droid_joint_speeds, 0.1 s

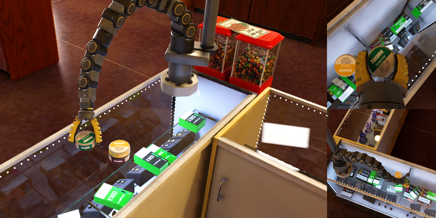R joints 42 21 -10 20 -87 -10 -116, 548 -205 96, 64 15 -75, 23 -97 1, 57. Camera 1314 172 787, -81 -15 -57, -20 98 4

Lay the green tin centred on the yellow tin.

[-0.37, -0.13, 0.07, 0.25, 1.18, -0.02, -1.22, 0.41]
